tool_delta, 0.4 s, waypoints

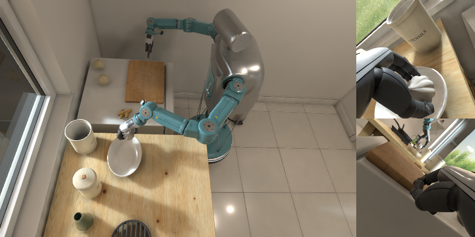R -89 1223 1332, -7 88 -46, -13 -47 -87, 0, tips 32 78 95, 28 106 124, 5 40 64. L -139 1100 593, 0 100 1, 92 0 39, 50, tips 16 -14 125, 21 -78 125, 4 -79 125. Camera 2086, 9 84 54, 99 -11 0

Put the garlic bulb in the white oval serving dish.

R500500499t500500500i501504498m500501500 L430458520501500500485t501487499i500508499m500504499
